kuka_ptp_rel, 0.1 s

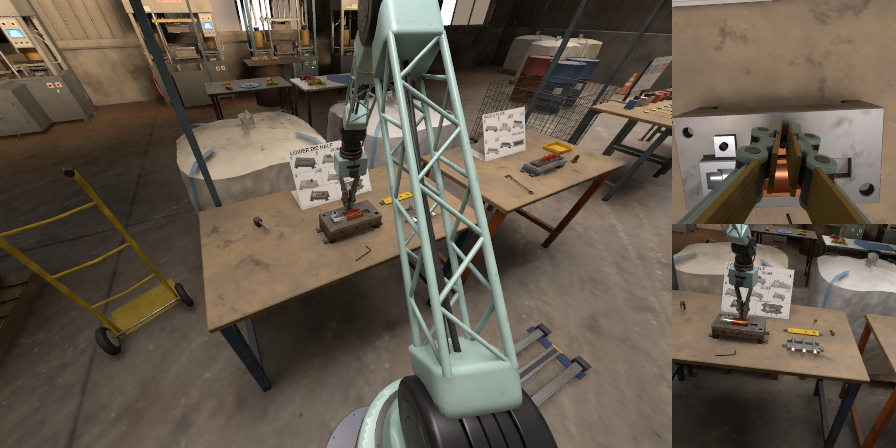R joints 18 46 94 1 40 -8, 829 -254 112, 0 1 -100, -18 -98 -1, 7. Torso joints 189. Base. Camera 56 174 775, 67 -32 -67, -43 -90 0

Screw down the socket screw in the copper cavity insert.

PTP_REL {A1 0.03, A2 -0.01, A3 0.01, A4 -0.23, A5 -0.01, A6 5.94}
GRIP(17.6)
